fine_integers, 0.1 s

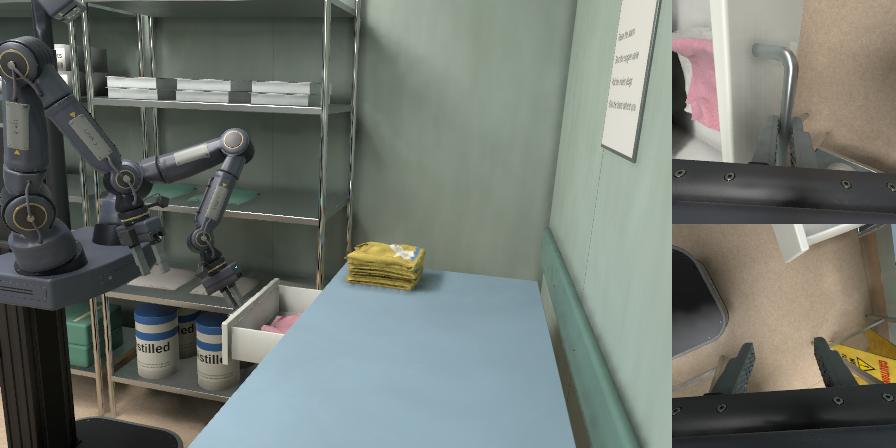R 352 -140 971, 31 5 -95, 92 -28 28, 61. L 441 142 776, 53 0 -85, -85 0 -53, 12. Base. Camera 1085 -1266 1409, -24 94 -24, 97 26 3
35155,-14032,97090,23599,17922,4205,6094,44108,14154,77648,-18992,19058,-5501,1177,0,0,0

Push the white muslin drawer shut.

35163,-14018,97109,23603,17926,4203,6094,47124,14167,77475,-18897,19014,-5574,30,3,-2,0
